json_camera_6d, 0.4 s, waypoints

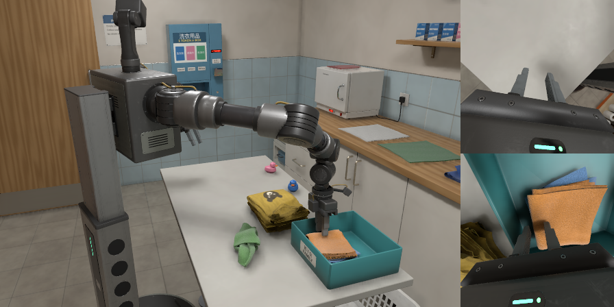R 313 261 1232, 5 97 25, 30 22 -93, 28. L -169 -57 1804, 40 92 1, -62 28 -73, 35. Base. Camera 1533, -2 -94 -34
{"right": {"position": [0.313, 0.261, 1.232], "rotation": [0.953, -0.120, 0.280, 0.300, 0.223, -0.928], "gripper": 0.028}, "left": {"position": [-0.169, -0.057, 1.804], "rotation": [0.674, -0.287, -0.681, -0.620, 0.282, -0.732], "gripper": 0.035}, "base": [0.000, 0.000, 0.000]}

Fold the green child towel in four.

{"right": {"position": [0.293, 0.196, 1.146], "rotation": [0.953, -0.121, 0.278, 0.302, 0.318, -0.899], "gripper": 0.032}, "left": {"position": [-0.169, -0.057, 1.804], "rotation": [0.673, -0.287, -0.681, -0.620, 0.283, -0.732], "gripper": 0.035}, "base": [0.000, 0.000, 0.000]}
